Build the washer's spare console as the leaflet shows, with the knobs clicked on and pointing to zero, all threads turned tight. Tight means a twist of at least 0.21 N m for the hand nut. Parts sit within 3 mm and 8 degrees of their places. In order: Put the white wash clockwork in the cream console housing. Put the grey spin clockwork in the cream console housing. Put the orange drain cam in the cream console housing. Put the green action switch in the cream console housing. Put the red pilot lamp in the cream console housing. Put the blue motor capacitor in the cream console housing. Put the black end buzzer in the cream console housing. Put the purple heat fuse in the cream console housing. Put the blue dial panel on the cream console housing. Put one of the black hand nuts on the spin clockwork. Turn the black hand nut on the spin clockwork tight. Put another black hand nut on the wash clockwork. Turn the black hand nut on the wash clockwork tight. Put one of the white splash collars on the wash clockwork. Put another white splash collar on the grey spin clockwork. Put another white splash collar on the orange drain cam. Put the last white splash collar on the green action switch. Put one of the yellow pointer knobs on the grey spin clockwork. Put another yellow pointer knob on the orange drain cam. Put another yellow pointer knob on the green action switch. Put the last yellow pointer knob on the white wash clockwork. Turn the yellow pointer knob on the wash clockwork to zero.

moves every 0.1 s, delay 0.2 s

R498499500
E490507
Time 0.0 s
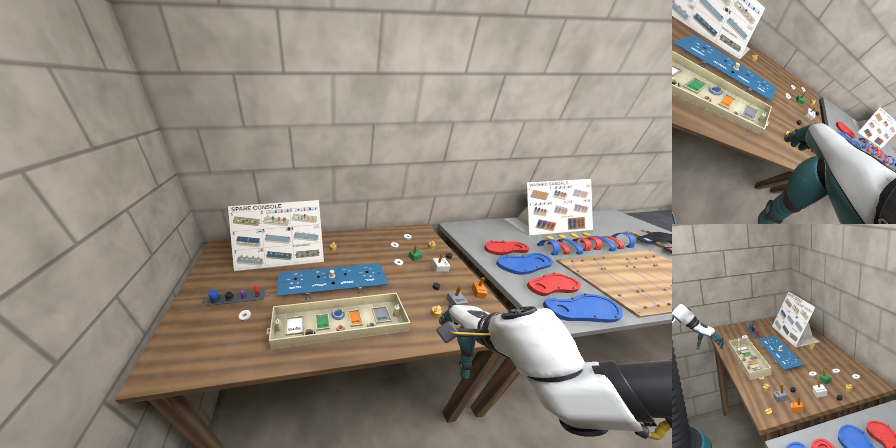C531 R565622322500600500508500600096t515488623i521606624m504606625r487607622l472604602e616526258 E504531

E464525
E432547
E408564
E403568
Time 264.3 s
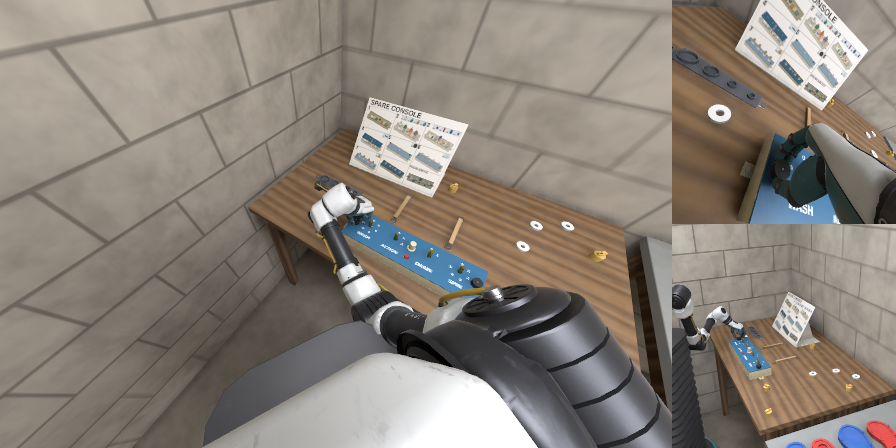C552 R518659379500600501568499573020t512529624i524563625m507565625r490543556l478542551e523628284 E475552

R500500498499505500500
R500500498500505500500t511529488i497488496
R499499499500499500500
R499499499500497500500
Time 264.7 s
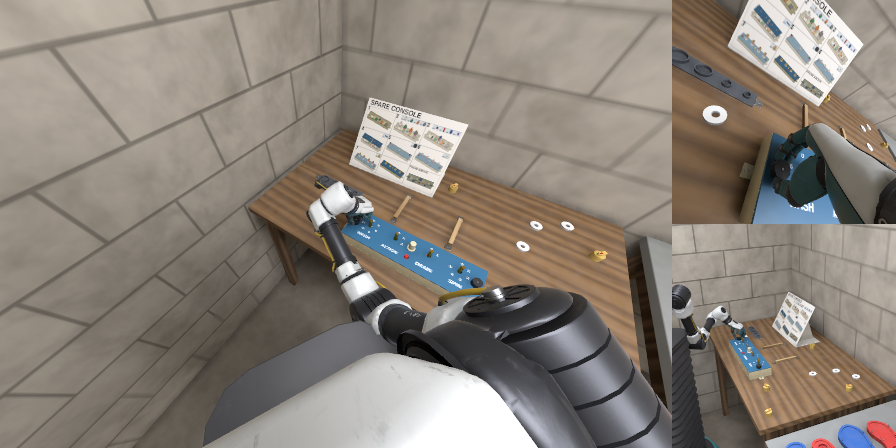C552 R518659379500600500573500569020t512529624i524563625m507565625r490543556l478542551e522627286 E475552

hold
hold
hold
R500499499500503500500
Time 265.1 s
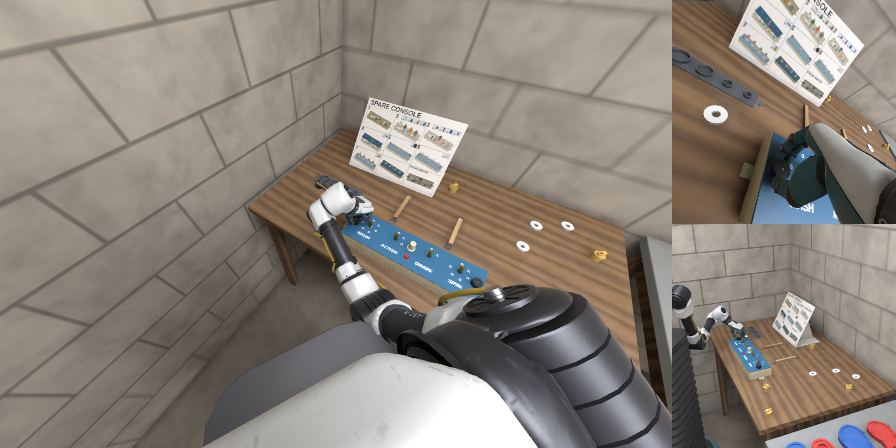C552 R518659379500600500571500570021t513529624i523564625m507565625r490543556l478542551e522627285 E475552

R500498499500505500500
hold
hold
Rt511530488m499483492
hold
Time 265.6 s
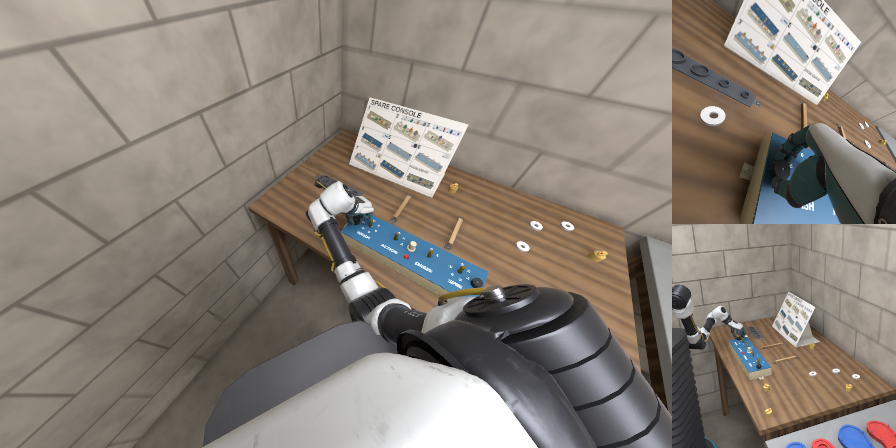C552 R518659379500600500574500567021t513529624i523564625m507565625r490543556l478542551e521627286 E475552

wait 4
R500498499
hold
hold
R500498499500504500500
R500498499500506500500t512530488i498488496
hold
hold
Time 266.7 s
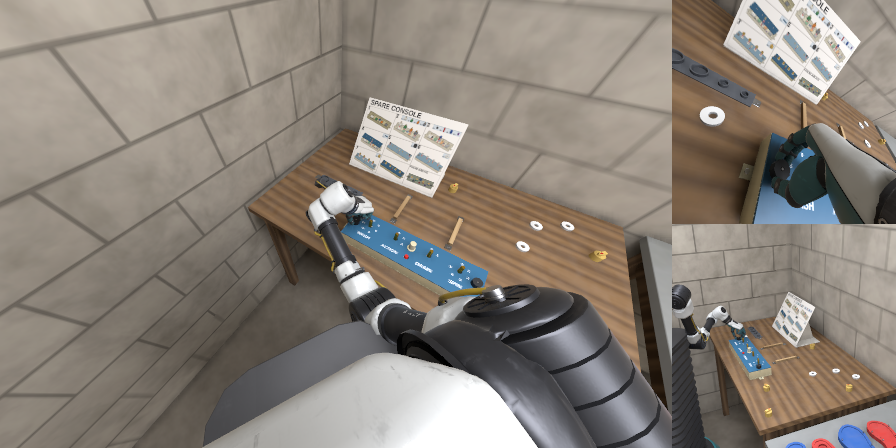C552 R518659379500600500575500566021t514528624i524564625m507565625r490543556l478542551e521627286 E475552

hold
R500498499
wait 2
R500497499t506516495i499494498m499491496
R500495499t499500500i500499500m500499500
Rt500498500i500502500m500502500
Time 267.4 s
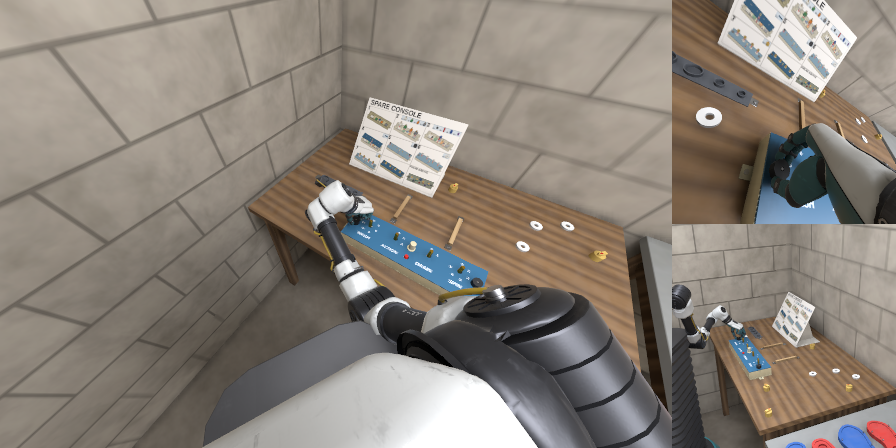C552 R518659379500600500577500564021t515528624i524564625m507565625r490543556l478542551e521626286 E475552

Rt500496500i500504500m500504500
Ri500504500m500504500
R499498498500501500500t501498500
Rr500499502l500499501
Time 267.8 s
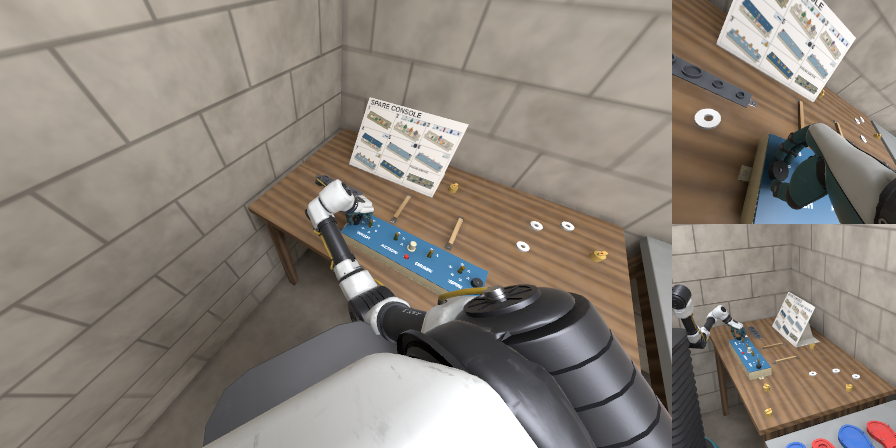C552 R518658379500600500577500564028t514524624i524567625m506568625r490543556l478542551e521626287 E475552

Rt501500500i499501500r500498504l500498504
Rr500496505l501497504
R499493499r500498506l501499505
R499483499r500500504
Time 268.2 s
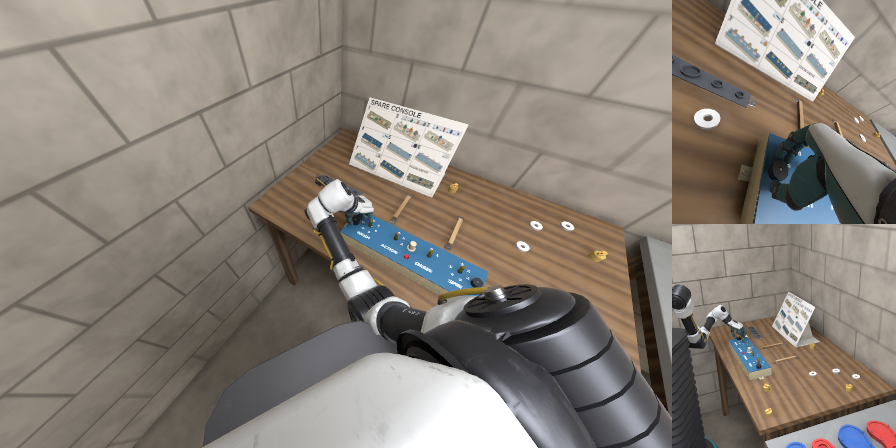C552 R518658379500600500578500563031t515523624i524569625m506570625r490542559l478540553e521626287 E475552

R499474499r500501503l500500503
R500470499r500500502
R500476499r500500502l500500502
R500487499r500500502
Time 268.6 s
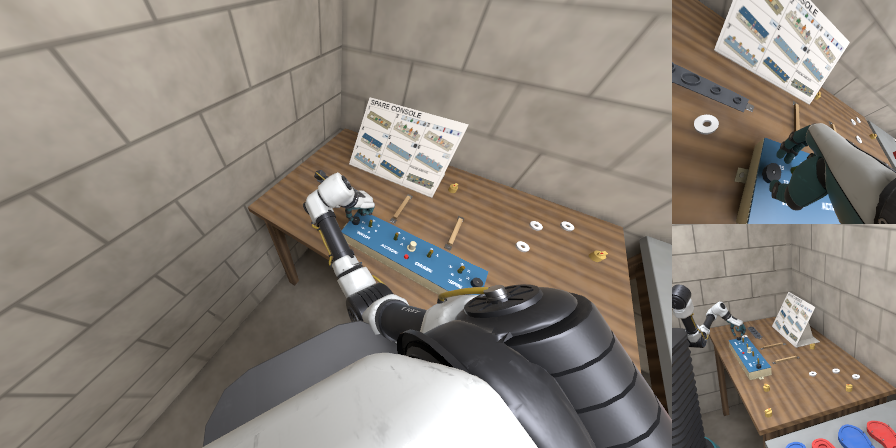C552 R518651379500600500578500563031t515523624i524569625m506570625r490541564l479539558e520625288 E475552

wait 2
Ri500501500
Rt500497501i500506501m499496498
Rt500486502i498517502m499483486
Rt500474501i496528501m499477470
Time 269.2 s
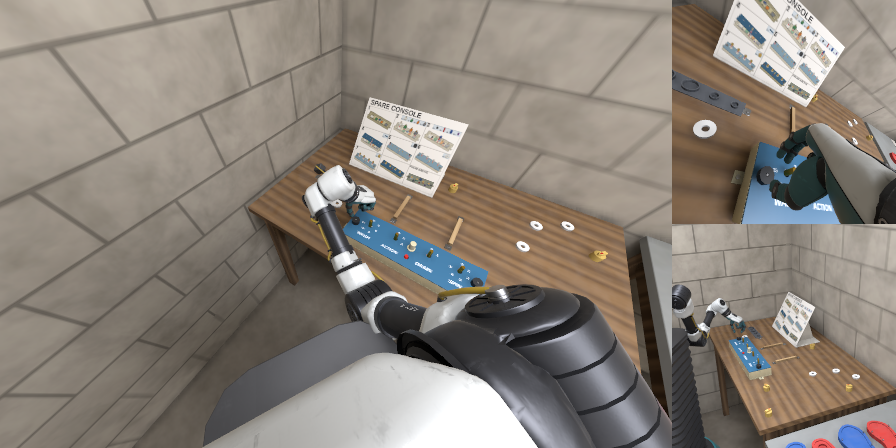C552 R518647379500600500578500563031t515523624i524569625m506570625r490540566l478539559e519625289 E475552

Rt500470498i494525498m500482461
Rt500478497i494518496m501492467
Rm501498484
Ri498504499m500498493
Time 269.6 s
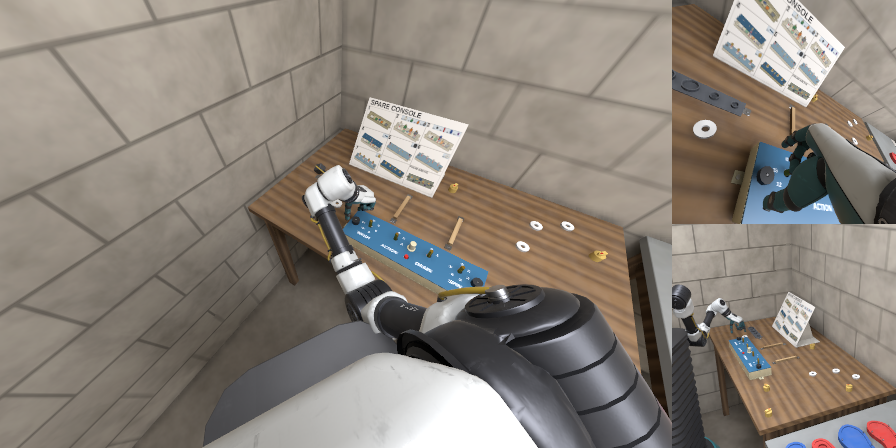C552 R518647379500600500578500563057t515499626i520597627m505546594r490540566l478539559e519625289 E475552

Rm500499496
hold
R499497499500499500500t500510501i499495501
R497490502500495500500t500516501i499489502
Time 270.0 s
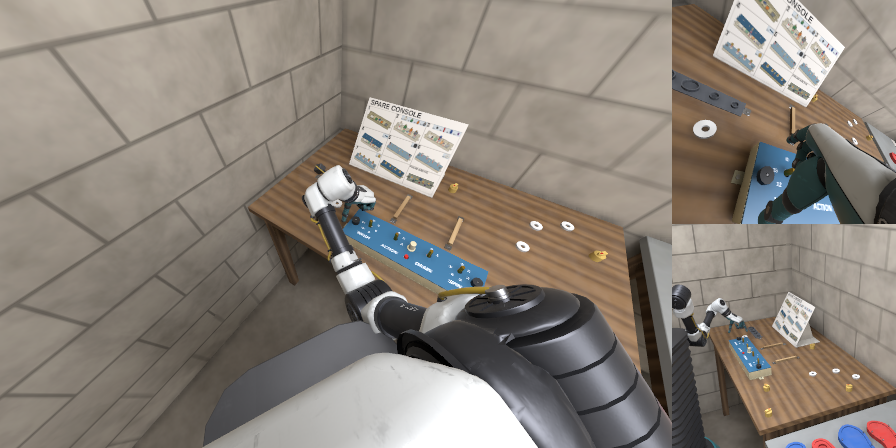C552 R518647379500600500578500563071t515488623i516606624m506543577r490540566l478539559e519625289 E475552

R495483507500490500500t500514499i500488501
R492485514500483500500t500510493i500493499
R490493520500477500500t501511487
R489498523501474500500t501510485i500493488
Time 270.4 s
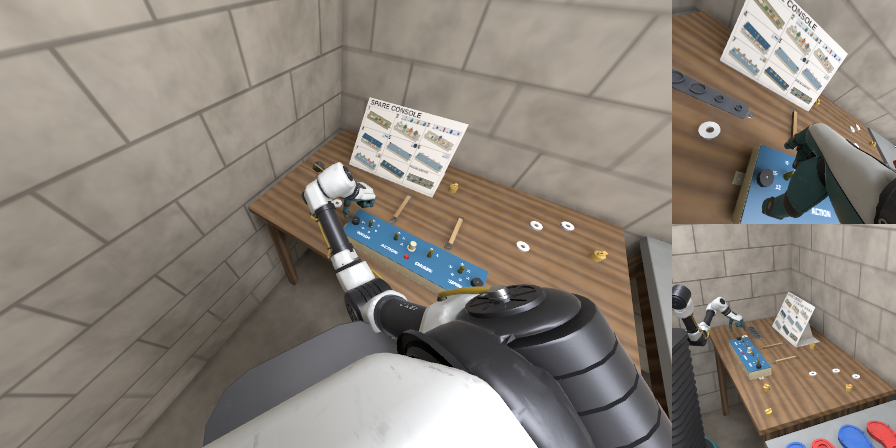C552 R517644380500600500573500568051t515503624i515593627m506543575r490540566l478539559e519624291 E475552

R488498524501473500500t500505491i501489482
R487498524500471500500t499503497i500492494
R487498524500471500500t500509497i500494503m500500498r500500498l501500498
R488499524501471500500t500500499i500499496m500501500r499500500l501500500
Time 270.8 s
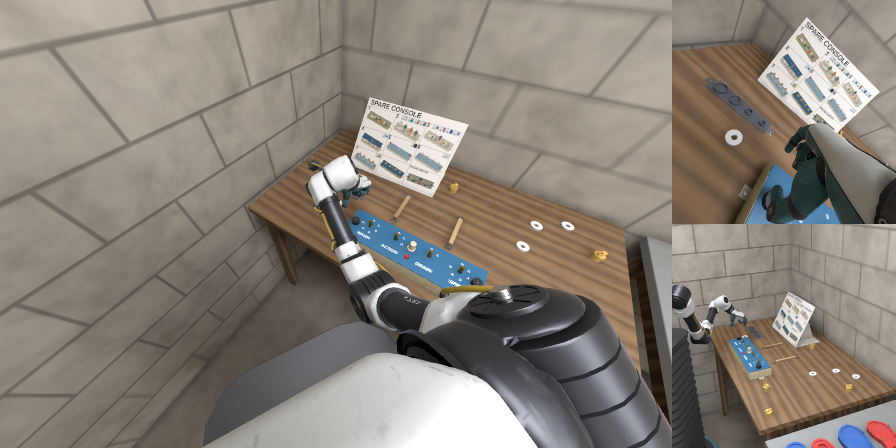C552 R513642390500600500544500590032t516515609i515581615m506543575r490540566l478539559e521622295 E475552

R488498524501472500500t500503501i501495495m500500499r500500499l500500499
R488498524501471501500t500496500i500503495m500500501r500500501l500500501
R488499523500472501500t501501499i500501502
R489502521500475500500t501506498i501496501m500500497r500500498l500500498
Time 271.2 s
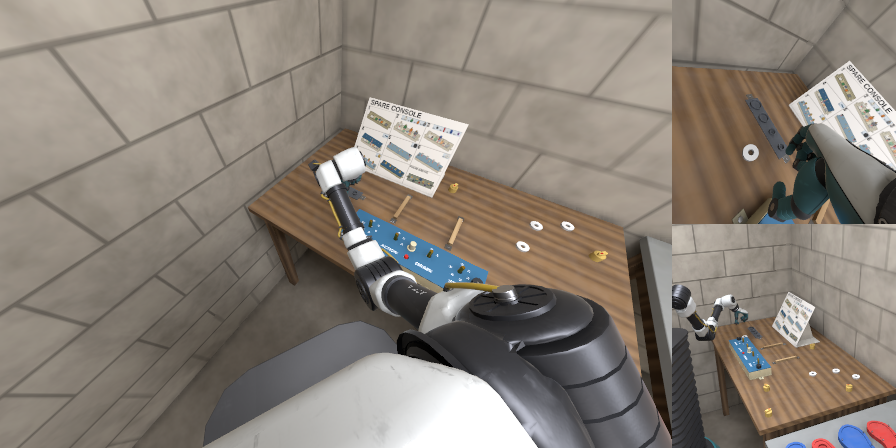C552 R508642400501600500504500600027t516518608i516576611m506544574r490540565l479539559e525619302 E475552

R490507519501477500500t501509497i501491499r500500497l501500497
R492516515501482501500t500496500i500502496m500500501r500500501l500500501
R494525510500487501500t499492501r500500502l500500502
R497529504500493500500
